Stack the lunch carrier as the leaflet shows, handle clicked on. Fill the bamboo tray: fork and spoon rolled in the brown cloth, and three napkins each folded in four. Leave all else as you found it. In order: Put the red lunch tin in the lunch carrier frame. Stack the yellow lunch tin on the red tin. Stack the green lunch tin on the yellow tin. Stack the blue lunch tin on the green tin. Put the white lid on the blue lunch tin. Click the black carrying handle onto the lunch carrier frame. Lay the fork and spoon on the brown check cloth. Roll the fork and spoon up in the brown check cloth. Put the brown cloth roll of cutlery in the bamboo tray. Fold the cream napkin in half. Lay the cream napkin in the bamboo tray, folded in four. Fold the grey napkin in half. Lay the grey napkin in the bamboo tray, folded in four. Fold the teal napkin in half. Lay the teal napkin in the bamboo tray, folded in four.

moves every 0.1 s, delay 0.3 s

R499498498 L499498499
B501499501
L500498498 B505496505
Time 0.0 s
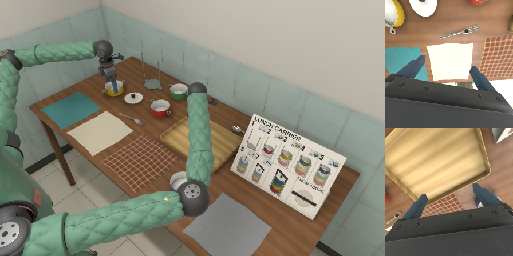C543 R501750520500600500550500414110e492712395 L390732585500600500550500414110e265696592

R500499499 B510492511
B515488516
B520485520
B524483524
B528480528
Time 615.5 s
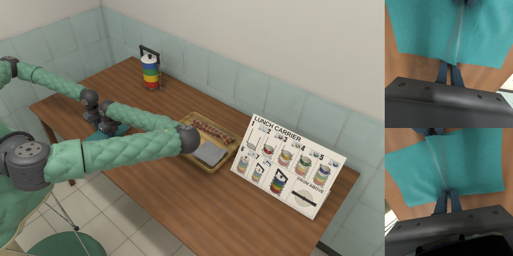C543 R387789547490599508566501575005e487711464 L365789567499600502430501428008e249715611

R500501499500500500505 L500502499501500500508
hold
R500502499500501500497 L499502499500500500506
hold
L500501499500500500506
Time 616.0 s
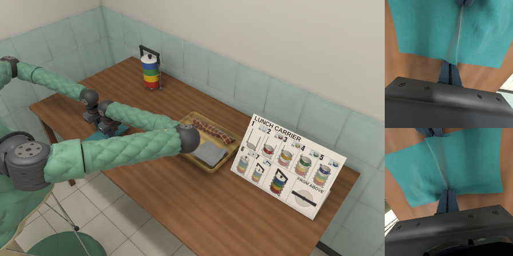C543 R387789547491599508566500575002e487711465 L365789567499600502431501428004e249716611

R500502499500500501506
L500502499
hold
hold
hold
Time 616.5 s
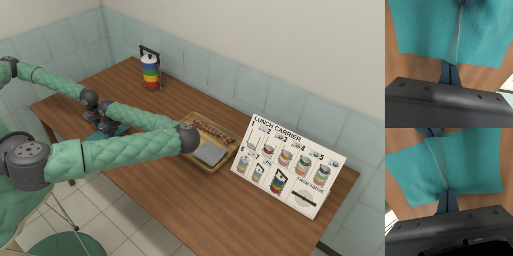C543 R387789547490599507566501575002e487712464 L365789567500600501431501428002e249716611

R500501499
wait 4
R500500499 L500500499
R500498499 L500498499
R500495499 L500495499
R500492499501500499500 L500491499500499500500
R499489498 L500489498
R499488498 L500488498
R500488499 L500487498500499500500
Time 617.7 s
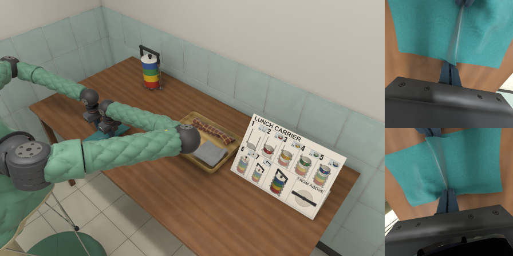C543 R387788547490599508566501575002e487711464 L365788567499600501431501428002e249715611

R500489499 L500488499
R499490500 L500490499
R499491500 L500491499499500500500
R500493499 L500493499
R500495499 L500495499500499500500
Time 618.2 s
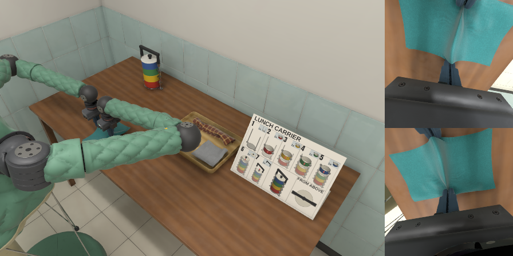C543 R387782547491599508566500575002e487708464 L365782567500600501432501427002e249712611

L500496499
R500498499
hold
hold
hold
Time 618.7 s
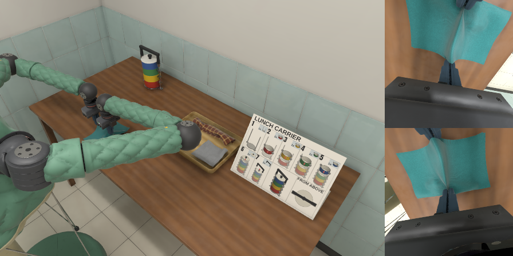C543 R386780547491599508566500575002e488707464 L365780566500600501433500426002e249712611

R499496499 L500496498
R499492499 L501493498
R500489498 L501489499
R500487498 L500486499
R500484499 L500483498
R500481499e501490501 L500481498
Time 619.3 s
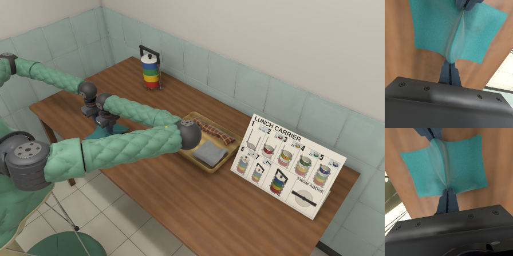C543 R386777547491599508566500575002e488706464 L365777566500600501433500426002e249711612

R501479499e502488500 L501480498
R501479498 L501480499
R503480498 L503480498e507490502
R505481498 L505480498
R507483498 L507482498
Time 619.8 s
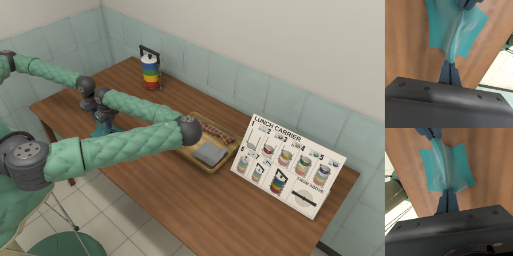C543 R387768547491599508566500575002e489700464 L365768566500600501433500426002e249706612

R508483498 L508483498
R510483498 L510483497
R511483497 L512483497
R511484497 L512484497
R512484497 L512485497
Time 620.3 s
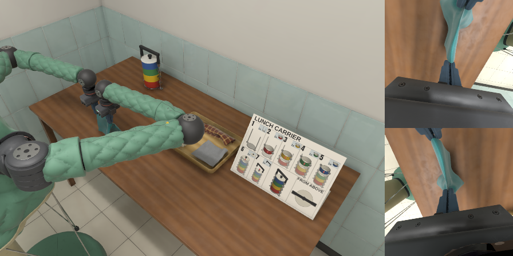C543 R390759547491599508566500575002e490696461 L369759566500600501433500426002e253702613

R513485497 L513485497
R513486497 L513485497
R514487497e504492489 L514487497
R514489497 L514489496
R515490497 L515491496
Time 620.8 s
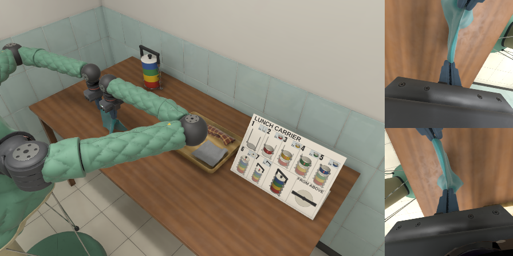C543 R397751546491599508566500575002e493691455 L376751565499600501433500426002e260699614

R516493495 L516493495
R516495495 L517495495e519498500
R517496495 L517496494
R517497495 L517497495
R517497494 L518497495
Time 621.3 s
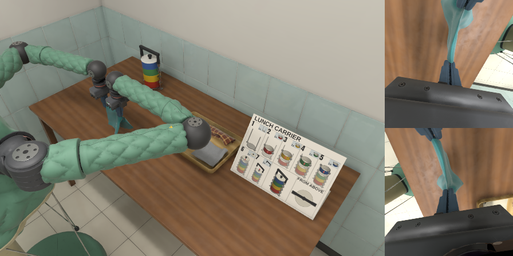C543 R407746544491599508566500575002e496688445 L386746562499600501433500426002e272696614

R517497494 L517497495
R518497495 L517497494
R518498495 L518498494
R517498495e503498487 L518498494
R518497494 L517498495
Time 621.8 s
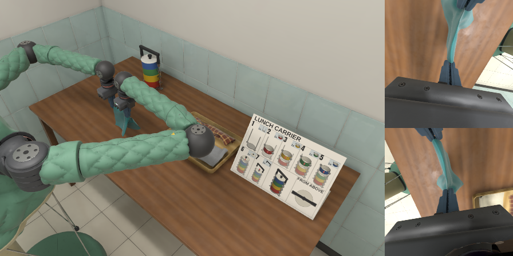C543 R417745541491599508566500575002e498688436 L396746560499600501433500426002e283695613

R517497495 L517497495
R517498495 L517498495
R517497495 L518497494
R517497494 L518497495
R517497495 L517497494
